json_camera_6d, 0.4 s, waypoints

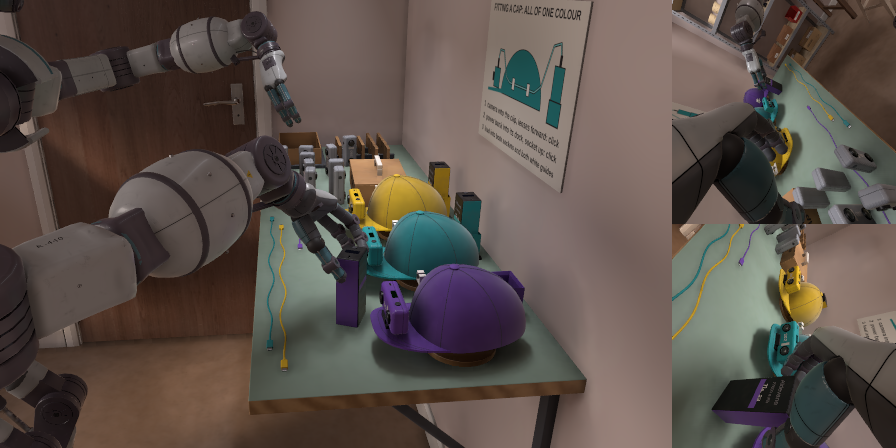R 18 63 1013, 55 82 16, 30 -37 88, 78, tips 21 9 153, 30 107 155, 5 108 155. L -124 -297 1550, 43 82 39, -10 -38 92, 73, tips 21 -11 153, 30 -104 155, 6 -105 155. Base. Camera 573, 0 -92 -39
{"right": {"position": [0.018, 0.063, 1.013], "rotation": [-0.777, 0.434, 0.455, 0.303, -0.375, 0.876], "gripper": 0.078, "thumb": [0.021, 0.009, 0.153], "index": [0.030, 0.107, 0.155], "middle": [0.005, 0.108, 0.155]}, "left": {"position": [-0.124, -0.297, 1.550], "rotation": [-0.899, 0.431, 0.083, -0.098, -0.382, 0.919], "gripper": 0.073, "thumb": [0.021, -0.011, 0.153], "index": [0.030, -0.104, 0.155], "middle": [0.006, -0.105, 0.155]}, "base": [0.000, 0.000, 0.000]}

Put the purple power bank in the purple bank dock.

{"right": {"position": [0.019, 0.063, 1.012], "rotation": [-0.776, 0.436, 0.456, 0.303, -0.375, 0.876], "gripper": 0.070, "thumb": [0.021, 0.013, 0.153], "index": [0.030, 0.102, 0.155], "middle": [0.005, 0.103, 0.155]}, "left": {"position": [-0.124, -0.297, 1.550], "rotation": [-0.894, 0.440, 0.085, -0.103, -0.387, 0.916], "gripper": 0.073, "thumb": [0.021, -0.011, 0.153], "index": [0.029, -0.105, 0.155], "middle": [0.006, -0.106, 0.155]}, "base": [0.000, 0.000, 0.000]}
